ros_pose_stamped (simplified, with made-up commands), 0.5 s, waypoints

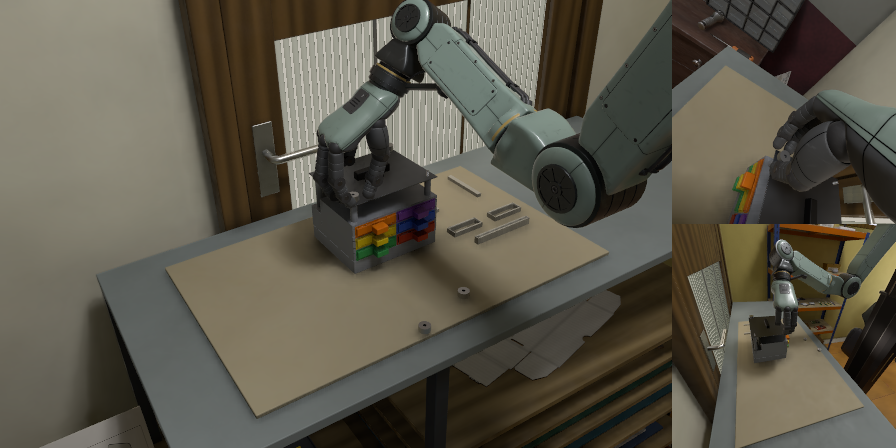R 551 229 161, 0 -2 -100, -9 100 -2, 19, tips 20 38 148, 31 74 150, 9 78 151, -13 48 80. Base. Camera -286 491 654, 82 -22 -53, -29 -95 -6
pose: {position: {x: 0.5505, y: 0.2287, z: 0.1607}, orientation: {x: -0.045, y: 0.999, z: -0.010, w: 0.001}}
gripper: {position: 0.0189}
thumb: {thumb_x: 0.0196, thumb_y: 0.0381, thumb_z: 0.1483}
index: {index_x: 0.0305, index_y: 0.0740, index_z: 0.1497}
middle: {middle_x: 0.0089, middle_y: 0.0783, middle_z: 0.1510}
ring: {ring_x: -0.0133, ring_y: 0.0484, ring_z: 0.0800}
base: {forward: 0.0000, left: 0.0000, turn_left: 0.000}

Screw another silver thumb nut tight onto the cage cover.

pose: {position: {x: 0.5567, y: 0.2350, z: 0.1610}, orientation: {x: -0.044, y: 0.999, z: -0.011, w: 0.001}}
gripper: {position: 0.0170}
thumb: {thumb_x: 0.0192, thumb_y: 0.0376, thumb_z: 0.1483}
index: {index_x: 0.0298, index_y: 0.0738, index_z: 0.1498}
middle: {middle_x: 0.0081, middle_y: 0.0738, middle_z: 0.1496}
ring: {ring_x: -0.0133, ring_y: 0.0485, ring_z: 0.0801}
